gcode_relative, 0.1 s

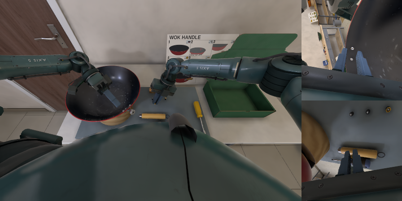R 419 57 894, -28 31 -91, 25 -89 -38, 7. L 306 197 999, -40 -75 -53, 39 38 -84, 24. Base. Head 12 55. Camera 100 15 1364, 56 12 -82, 21 -98 0

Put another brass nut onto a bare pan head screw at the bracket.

T1 G91 G1 X-14.6 Y2.5 Z5.3 A1.5 B6.4 C-3.9 S0.1
